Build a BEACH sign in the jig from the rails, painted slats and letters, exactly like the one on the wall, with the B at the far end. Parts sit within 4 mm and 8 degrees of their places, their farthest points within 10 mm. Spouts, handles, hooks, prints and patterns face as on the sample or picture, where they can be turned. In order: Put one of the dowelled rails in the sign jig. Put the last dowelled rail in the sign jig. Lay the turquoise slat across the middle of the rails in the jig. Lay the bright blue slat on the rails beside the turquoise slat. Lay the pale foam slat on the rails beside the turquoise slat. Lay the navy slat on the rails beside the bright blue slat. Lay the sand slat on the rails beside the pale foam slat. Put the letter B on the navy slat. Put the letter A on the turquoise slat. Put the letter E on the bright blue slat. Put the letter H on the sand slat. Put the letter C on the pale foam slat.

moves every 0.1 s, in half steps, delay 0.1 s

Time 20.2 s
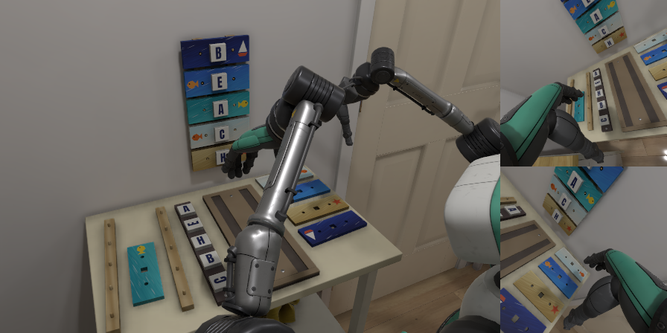C531 R554606471500600500435500576096t515488623i521606624m504606625r487607622l472604602e641604451 L509590389499600500565501424096t515512623i521394624m504394625r487393622l472396602e501584300

hold
R502490499 L502492499e490508513
R503472497501500502500e499482496 L505474496501500502500e477516535
R502456496e498466491 L505458496e474512547
R502450496e498456488 L503452497e481504549
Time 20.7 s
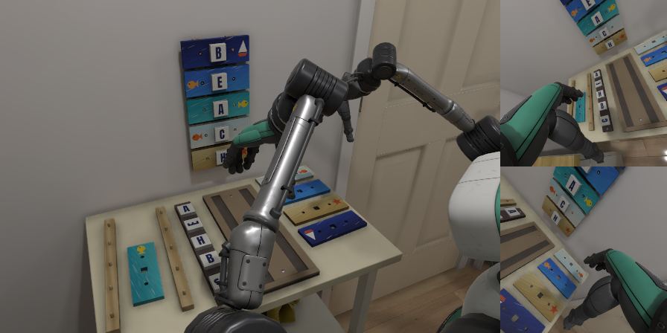C531 R554602471499600501435499576096t515488623i521606624m504606625r487607622l472604602e641602450 L509586389499600501565502424096t515512623i521394624m504394625r487393622l472396602e498586303

R502456499e498456488 L500456500e487502550
R500468503e501462492 L497468503e491506546
R497486505499500498500e501478494 L497486505497500500500e495508535
R495504504 L497500505e498508520
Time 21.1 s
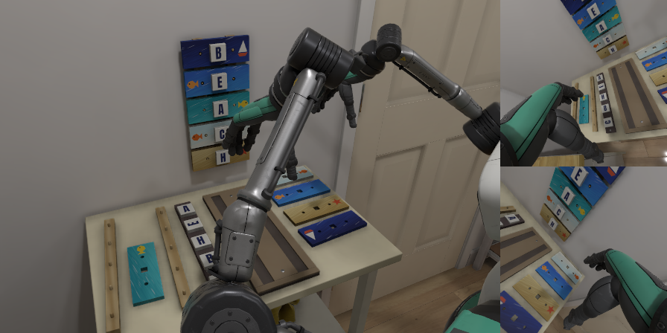C531 R554593470499600501435499576096t515488623i521606624m504606625r487607622l472604602e641593448 L509578389499600501565502424096t515512623i521394624m504394625r487393622l472396602e495587313

Le499506508
hold
hold
L503498497
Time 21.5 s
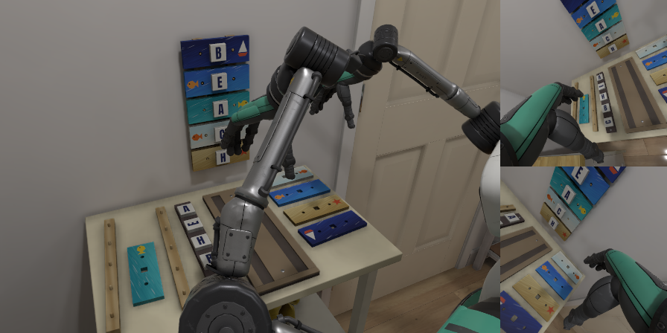C531 R553594471500600500435500576096t515488623i521606624m504606625r487607622l472604602e640592448 L508578390499600500565501424096t515512623i521394624m504394625r487393622l472396602e495588316

B502502496
B508509486
B517518473
B526525461
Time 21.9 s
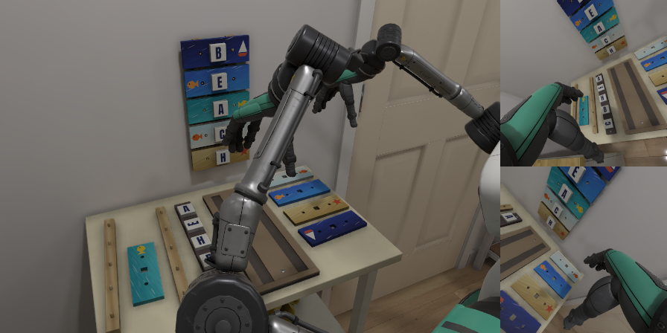C531 R556594472500600501437499578096t515488623i521606624m504606625r487607622l472604602e640592448 L509578392499600500563501422096t515512623i521394624m504394625r487393622l472396602e493588318

L484504501500500497500 B532530452
B535533447
B535534446
B532532449
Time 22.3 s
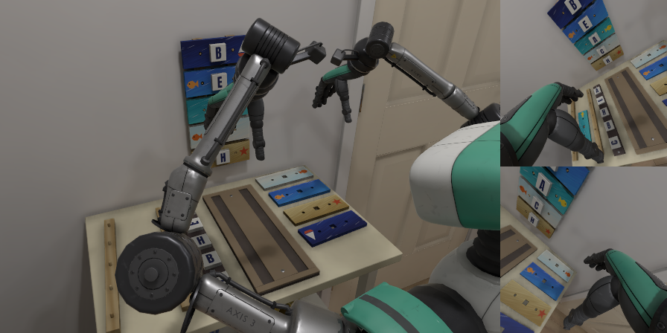C531 R555594482500600500448500586096t515488623i521606624m504606625r487607622l472604602e638592445 L497579409500600500551500414096t515512623i521394624m504394625r487393622l472396602e475588336

B528527455
B521521466
B513513479
hold
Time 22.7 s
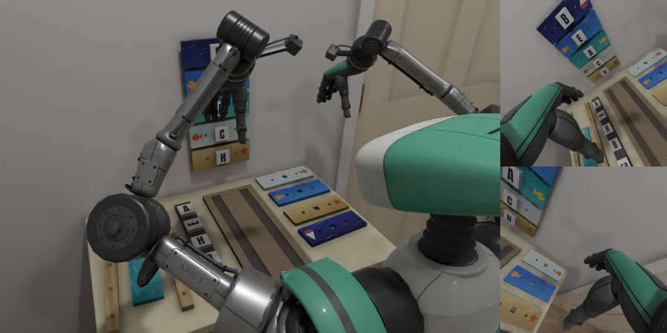C531 R558594489500600500459500591096t515488623i521606624m504606625r487607622l472604602e636592442 L492579424500600500541500409096t515512623i521394624m504394625r487393622l472396602e459588356

hold
hold
L504498498
hold
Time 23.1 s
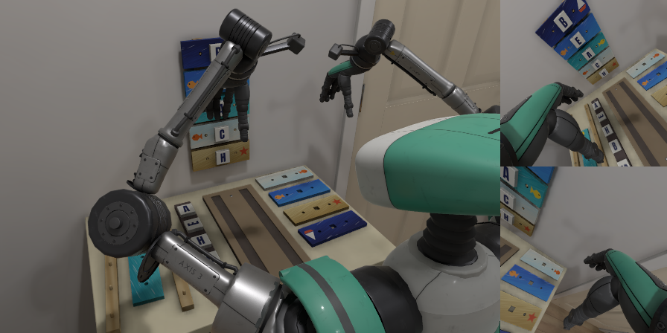C531 R560594489500600501460499592096t515488623i521606624m504606625r487607622l472604602e636592442 L493578424500600501540501408096t515512623i521394624m504394625r487393622l472396602e458588358

hold
hold
hold
hold
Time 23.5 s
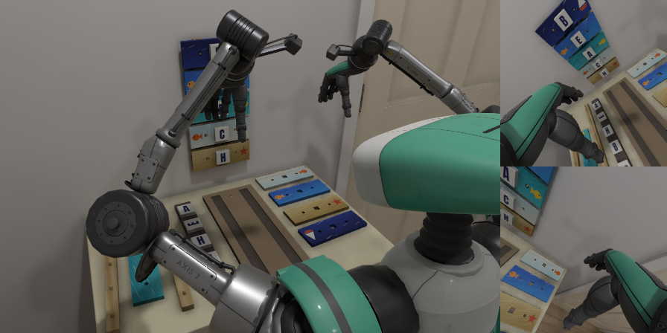C531 R559594489500600500460500591096t515488623i521606624m504606625r487607622l472604602e636592442 L492579425500600500540500408096t515512623i521394624m504394625r487393622l472396602e458588358

hold
hold
E503512
E509538
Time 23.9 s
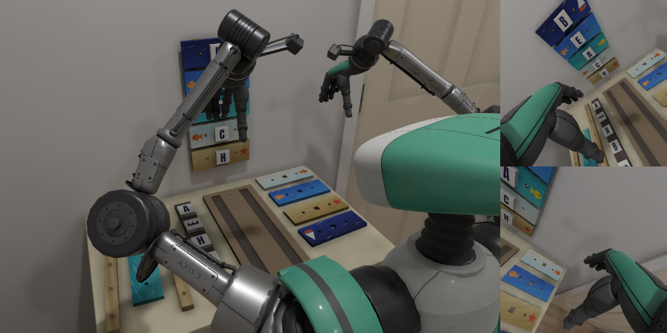C531 R559594489500600500460500591096t515488623i521606624m504606625r487607622l472604602e636592442 L492578424500600500540500408096t515512623i521394624m504394625r487393622l472396602e458588358

E515567
E519584
E518579
E512554
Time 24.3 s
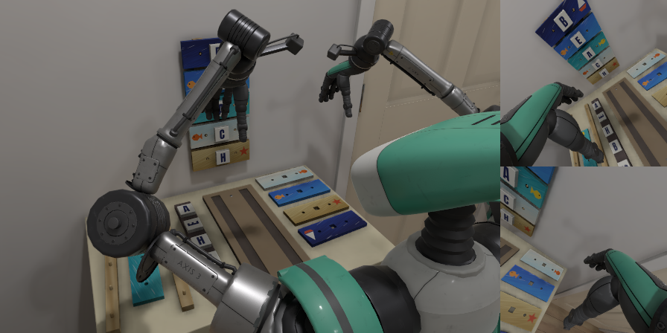C531 R559594489500600500460500591096t515488623i521606624m504606625r487607622l472604602e636592442 L493578424500600500540500408096t515512623i521394624m504394625r487393622l472396602e458588358

hold
hold
hold
hold
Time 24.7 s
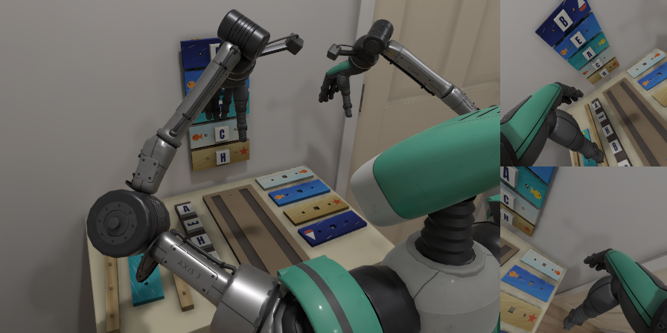C531 R559594489500600500460500591096t515488623i521606624m504606625r487607622l472604602e636592442 L492578424500600500540500408096t515512623i521394624m504394625r487393622l472396602e458588358

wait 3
Lr500502500
Li501500500m501500500r500520501l501508504
Li502500500r501551487l503537506
Li502500500m502500500r502561457l507561486
Lr502540448l506552460
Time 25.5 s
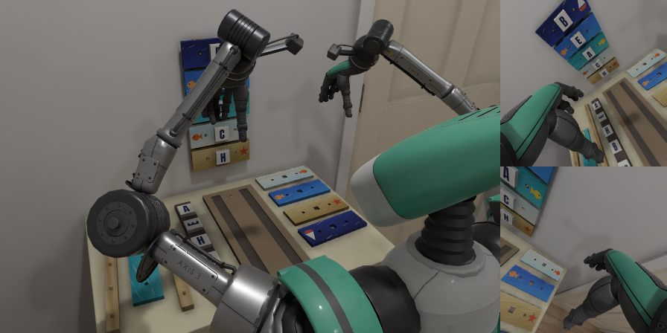C531 R559594489500600500460500591096t515488623i521606624m504606625r487607622l472604602e636592442 L492578424500600500540500408096t515512623i522395624m505394625r488434615l474422609e458588358

Lr502514464l504525456
Lr501501487
hold
L498500499t500498501i500506501m500503500r500500496l500499495
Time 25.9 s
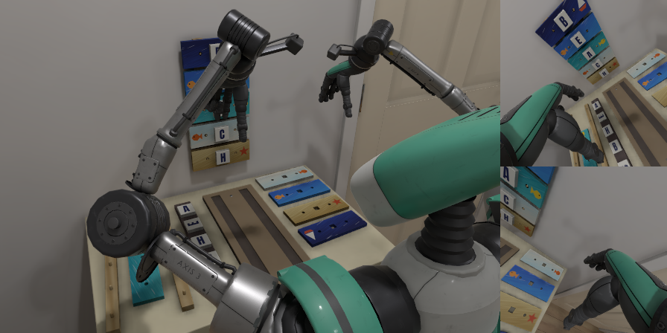C531 R559594489500600500460500591096t515488623i521606624m504606625r487607622l472604602e636592442 L492578424500600500540500408096t515512623i523394624m506394625r490460570l479462563e458588358

L491508498500496500500t500492501i500511501m500508500r500500497
L483518496500490500500t500489501i501514501m500512500e491500480
L468534492500480500500t500488501i501512500m500512500e483500458
L450548488500470500500t500488500i500511500m500512500e478502444
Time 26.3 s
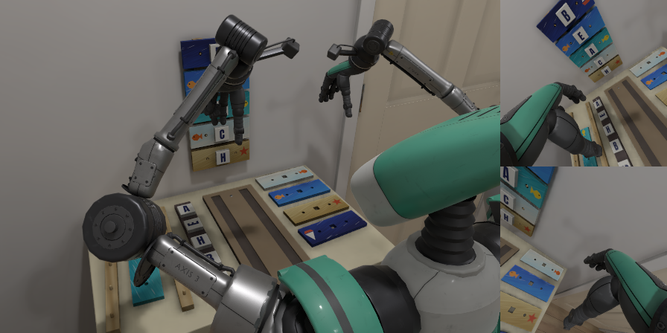C531 R559594489500600500460500591096t515488623i521606624m504606625r487607622l472604602e636592442 L490581424500600500545500411082t515503624i524408626m506404625r490460566l478461560e457588356

L439558487500464500500t500488500i500511500m500512500e479502437
L434562486500462500500t500488500i500511500m500512500e482502437
L433566485500462500500t500488500i500512500m500512500e483514445
L434566486500462500500t500490500i500505500m500511500
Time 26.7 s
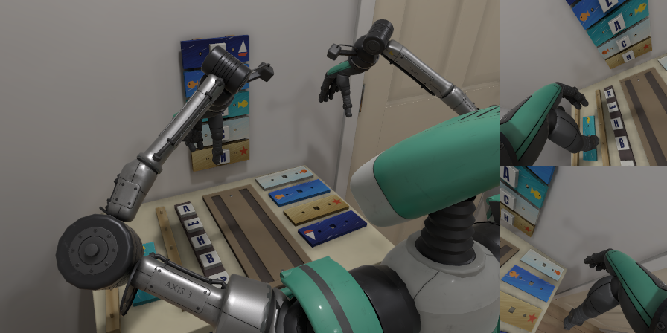C531 R559594489500600500460500591096t515488623i521606624m504606625r487607622l472604602e636592442 L477594421500600500566500425052t515488625i524422626m506419625r490460566l478461560e453589343

L434566486500460500500t500492500i500504500m500505500
L434566486500460500500t500497500i500502500m500504500
L434568486499462502500t500501500i500501500m500501500
L434566486499462502500t500495499i500504499m500504499r500500499
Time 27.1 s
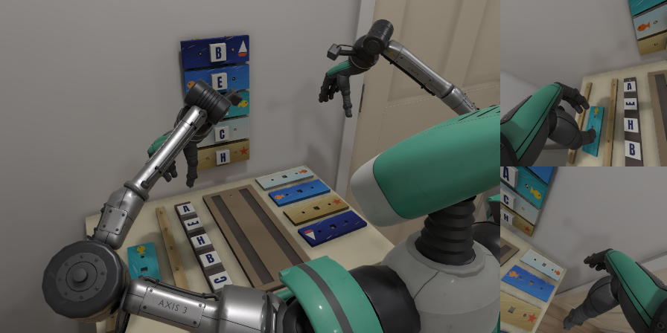C531 R559594489500600500460500591096t515488623i521606624m504606625r487607622l472604602e636592442 L463608419500600501585500447037t515479625i524428626m506428625r490460566l478461560e450595336

L434566486499460502500t500498500i500501500m500501500
L434564486500460500500t500496500i500502500m500502500
L434566486500462500500t500501500i500499500m500499500
L433566487499462502500i500499500e496516489
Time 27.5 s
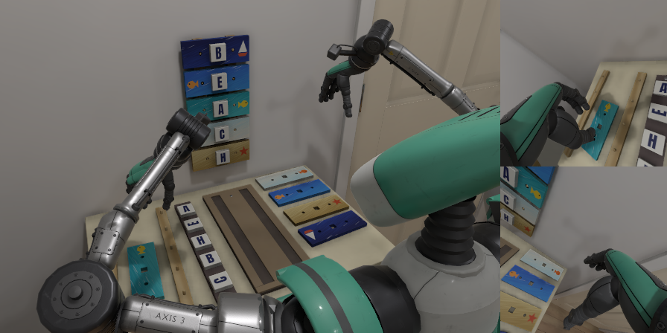C531 R559594489500600500460500591096t515488623i521606624m504606625r487607622l472604602e636592442 L449622416500600500596500474032t515477624i524430625m506430625r490460566l478461559e448601332

L434566486499460502500e498512493
L434564486502460501500
L434566486500462500500
L434566486499462502500
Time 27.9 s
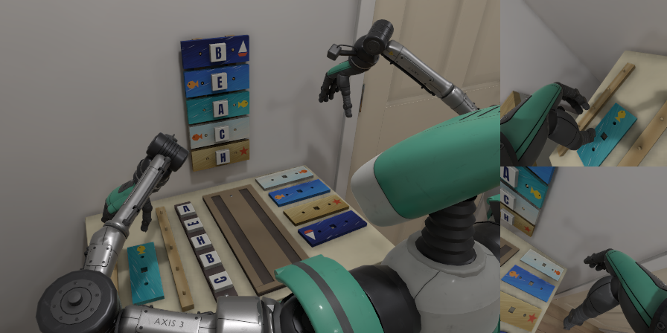C531 R559594489500600500460500591096t515488623i521606624m504606625r487607622l472604602e636592442 L435636413500600500600500502034t515478624i524429625m506429625r490460566l478461559e448604330

L439562487499464502500
L446554487499468502500
L461538491502476501500
L475524496502484501500
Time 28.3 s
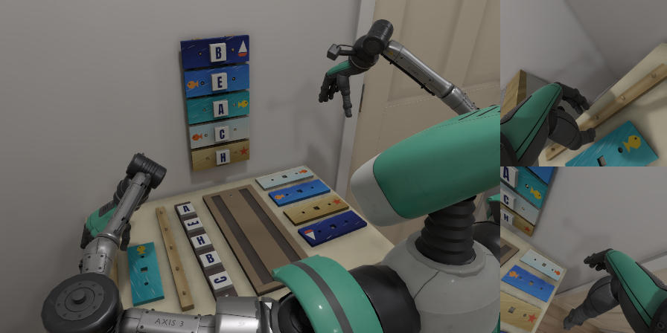C531 R559594489500600500460500591096t515488623i521606624m504606625r487607622l472604602e636592442 L422649410500600499596500527034t515478624i524429625m506429625r490460566l478461559e447608332

L490510497
hold
hold
L500500500
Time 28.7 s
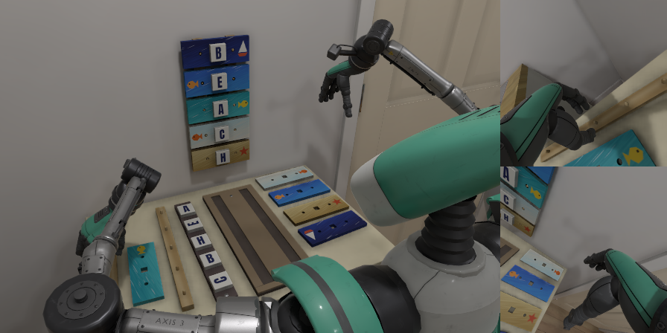C531 R559594489500600500460500591096t515488623i521606624m504606625r487607622l472604602e636592442 L420651410500600500595500532034t515478624i524429625m506429625r490460566l478461559e447609332

L500502500
L502514501
L500528503
L500530503501500498500
L500524500
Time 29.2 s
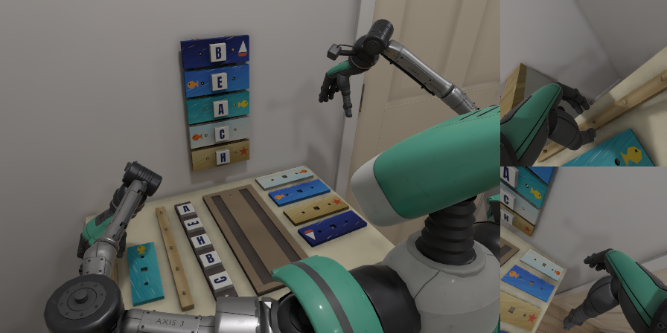C531 R559594489500600500460500591096t515488623i521606624m504606625r487607622l472604602e636592442 L420654410500600500595500532034t515478624i524429625m506429625r490460566l478461559e447610333

L501522498500500500500
L501522498
L500522500
L500520500
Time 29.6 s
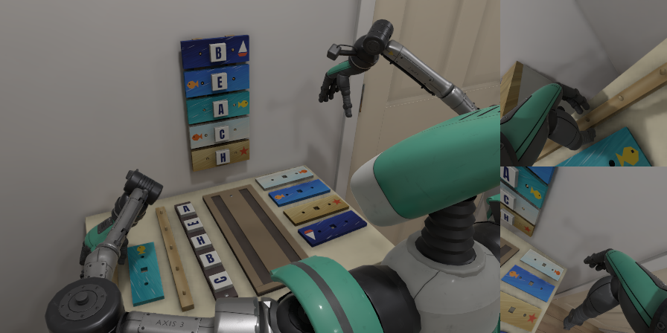C531 R559594489500600500460500591096t515488623i521606624m504606625r487607622l472604602e636592442 L420660410500600500595500532034t515478624i524429625m506429625r490460566l478461559e447611332

L500512500
hold
hold
hold
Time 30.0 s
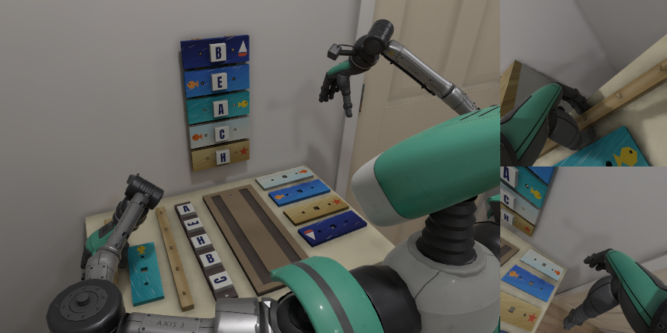C531 R559594489500600500460500591096t515488623i521606624m504606625r487607622l472604602e636592442 L420662410500600500595500532034t515478624i524429625m506429625r490460566l478461559e447612332

L500498500t500496500i500505500m500504500e500492500
L500492500
Lt500496500i500505500m500504500
Lt500496500i500505500m500504500
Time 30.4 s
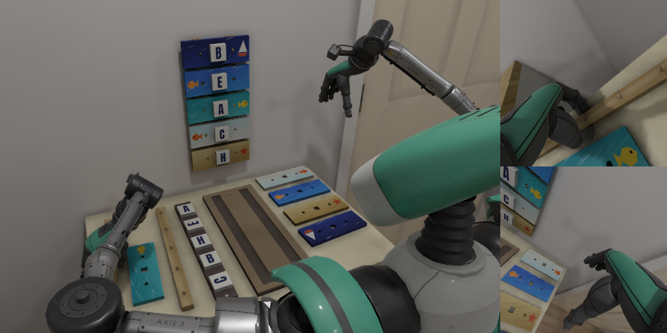C531 R559594489500600500460500591096t515488623i521606624m504606625r487607622l472604602e636592442 L420661410500600500595500532027t515475624i524433625m506432625r490460566l478461559e447611332

Li500505500m500504500
Lt500501500i500501500m500504500
L500498500t500499500i500502500m501500500
Lt501487497i499506498m500504498r500499499l500500499
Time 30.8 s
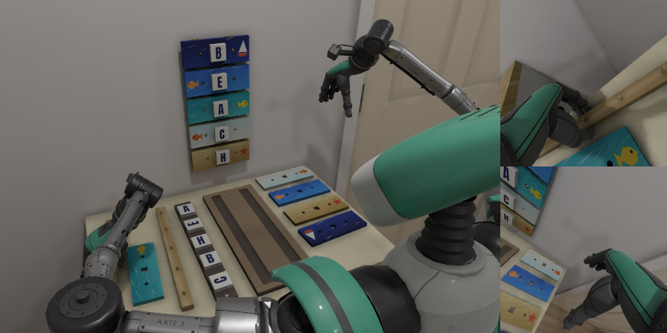C531 R559594489500600500460500591096t515488623i521606624m504606625r487607622l472604602e636592442 L420661410500600500595500532024t515475624i524436626m506436625r490460566l478461559e447611332

Lt502475492i498512496m500509496r500500497l501500497
Lt503469488i497516494m499513494
L501492498m499513494r500500497l501499497
L501478498i498517494m499514494r500500497
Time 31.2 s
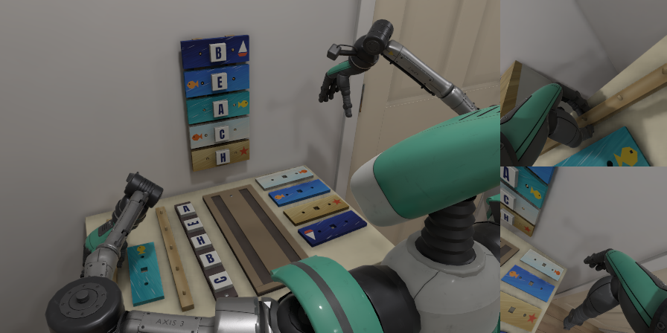C531 R559594489500600500460500591096t515488623i521606624m504606625r487607622l472604602e636592442 L420661410500600500595500532020t515471624i523437625m506436625r490460563l479461557e447611333

L502464501r500500497l500500498
L506452502r500500497l500500498
L518458507
L539476516500498500500t504471489r500499497l500499498
